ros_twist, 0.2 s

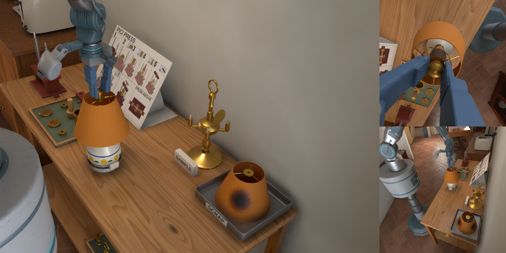R 504 176 298, 0 -1 -100, -100 9 0, 25. Base. Camera -142 -660 948, 65 47 -59, 62 -78 7

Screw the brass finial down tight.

twist: {linear: {x: 0.006, y: 0.024, z: -0.001}, angular: {x: 0.00, y: 0.01, z: -2.09}}
gripper: {position: 0.000}
cmd_vel: {linear: {x: 0.000, y: 0.000}, angular: {z: 0.00}}
